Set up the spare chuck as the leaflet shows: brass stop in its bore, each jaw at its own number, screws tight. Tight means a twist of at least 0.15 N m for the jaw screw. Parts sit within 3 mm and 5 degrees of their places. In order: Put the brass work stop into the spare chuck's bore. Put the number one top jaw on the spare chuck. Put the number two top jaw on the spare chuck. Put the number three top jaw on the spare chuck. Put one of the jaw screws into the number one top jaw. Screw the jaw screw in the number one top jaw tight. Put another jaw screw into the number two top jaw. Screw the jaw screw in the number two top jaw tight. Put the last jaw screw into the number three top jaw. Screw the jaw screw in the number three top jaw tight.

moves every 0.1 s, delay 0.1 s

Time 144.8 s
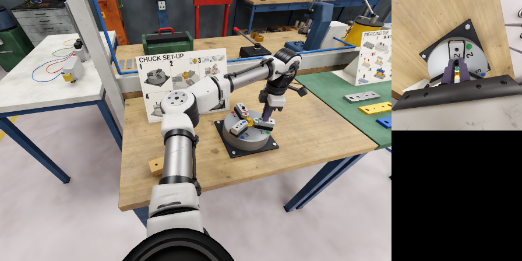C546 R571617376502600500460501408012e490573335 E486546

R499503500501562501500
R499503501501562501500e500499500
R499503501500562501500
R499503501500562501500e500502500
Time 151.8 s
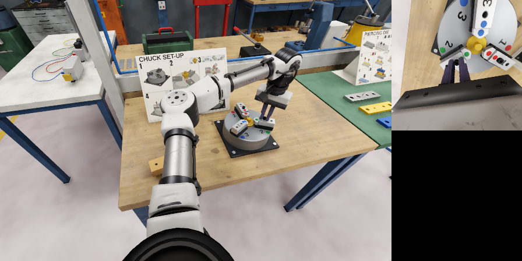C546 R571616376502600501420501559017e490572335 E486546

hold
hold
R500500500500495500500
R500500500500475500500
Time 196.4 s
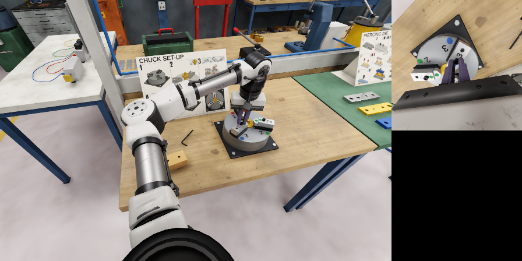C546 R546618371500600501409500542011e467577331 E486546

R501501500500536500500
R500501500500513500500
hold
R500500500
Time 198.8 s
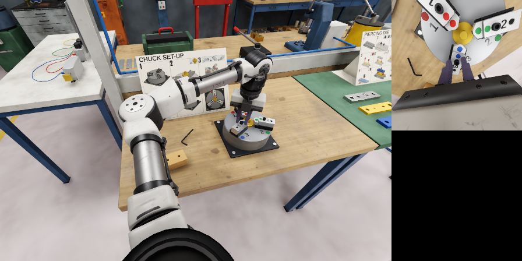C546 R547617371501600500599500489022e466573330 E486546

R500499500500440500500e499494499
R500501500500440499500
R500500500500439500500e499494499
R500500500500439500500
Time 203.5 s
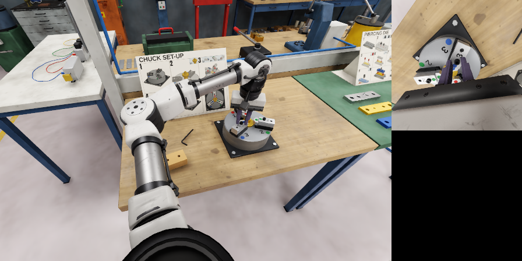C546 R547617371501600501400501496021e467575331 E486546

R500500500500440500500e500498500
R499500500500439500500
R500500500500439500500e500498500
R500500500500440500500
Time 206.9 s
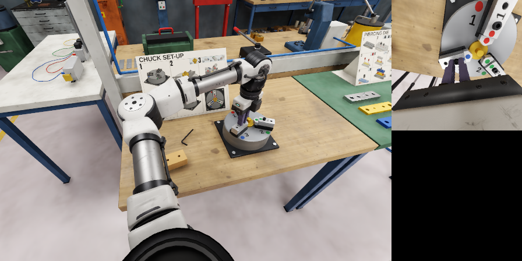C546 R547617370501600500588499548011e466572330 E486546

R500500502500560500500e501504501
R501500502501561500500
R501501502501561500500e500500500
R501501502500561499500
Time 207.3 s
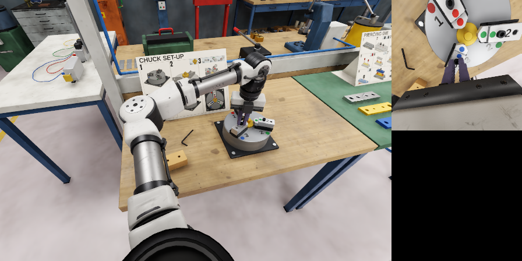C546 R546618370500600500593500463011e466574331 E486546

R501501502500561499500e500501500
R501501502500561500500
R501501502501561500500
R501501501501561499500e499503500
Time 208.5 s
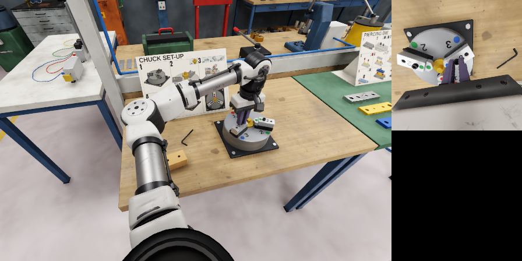C546 R546616371501600501400501497012e466575331 E486546

R501501500500560500500e502500501
R501501500500548500500
R500501500500535500500
R500501500500524500500
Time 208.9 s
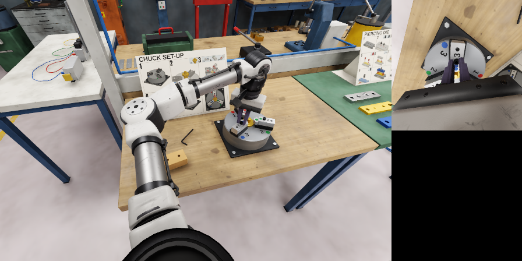C546 R547617371501600501419500559012e467576331 E486546

R500501500500515500500
R500501500500509500500
R500501500500506500500
R500501500500504500500
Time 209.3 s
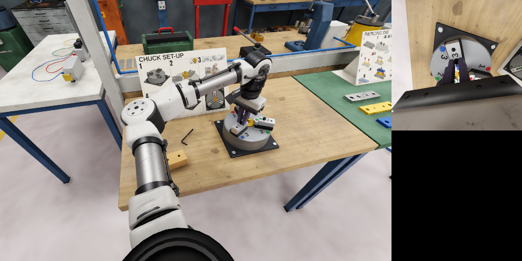C546 R547617371501600501433500574011e467576331 E486546

hold
hold
R500501500500500500513
hold
hold
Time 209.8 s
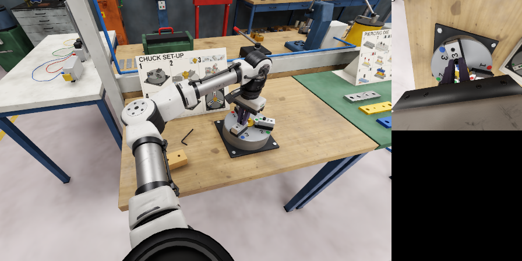C546 R547617371501600501435500576011e467576331 E486546

hold
hold
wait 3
R500495500
R500489500500499500500
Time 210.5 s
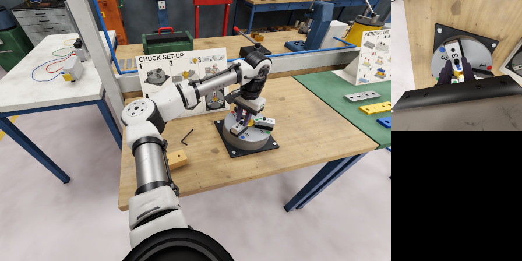C546 R547616371501600501435500576024e467576331 E486546

R500479501503492498500e496486498
R501470501507484496540
R504462502511474493540
R507459503513466490540
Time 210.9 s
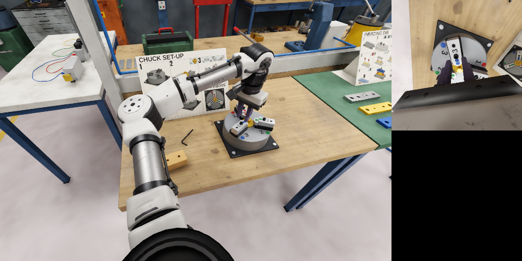C546 R547607371504600508423498564024e464571330 E486546

R508459503513464487540
R508461502512466486540e491484494
R508466501510472487540e494485495
R508472501507479489538e498488497
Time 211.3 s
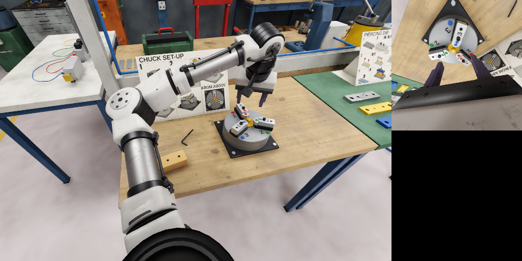C546 R550590372513594530402508519080e461564327 E486546

R507481500504487492500e499492498
R505487499502494496500e503494500
R503493500
hold
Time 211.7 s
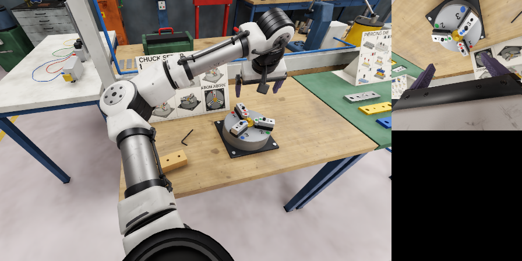C546 R553582372517591537401517503110e462561327 E486546

R500501500
hold
hold
hold
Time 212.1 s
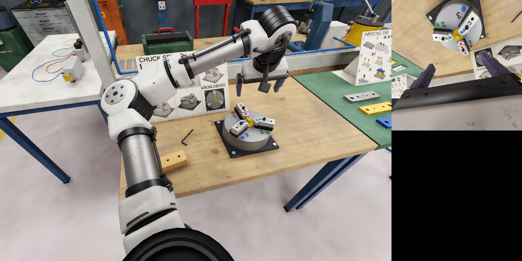C546 R553582372517591537401516504110e462561327 E486546

hold
hold
hold
hold
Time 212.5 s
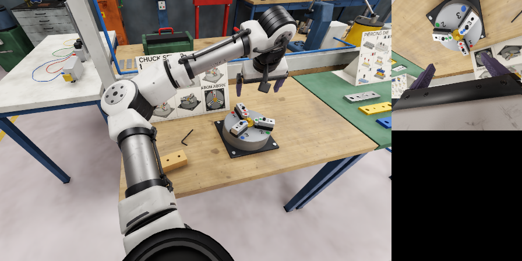C546 R553582372517591537401516504110e462561327 E486546

hold
hold
hold
hold
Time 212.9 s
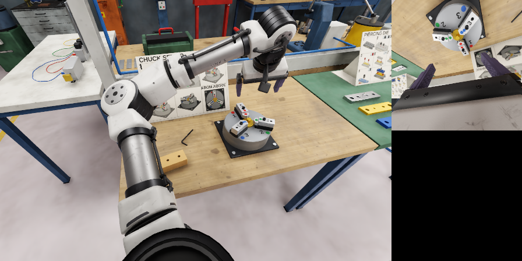C546 R553582372517591537401516504110e462561327 E486546

done
